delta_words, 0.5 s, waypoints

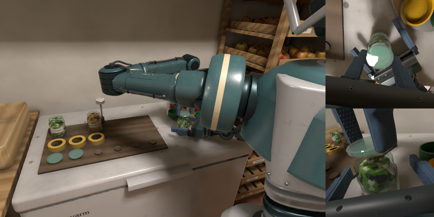R 95 458 760, -90 10 42, 42 0 91, 108. L 113 392 750, 1 100 0, 96 -1 29, 49. Base. Camera 506, 2 45 89, 100 -5 0

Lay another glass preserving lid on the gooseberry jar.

R right 0 L left 1 down 20 close 9 B500500500
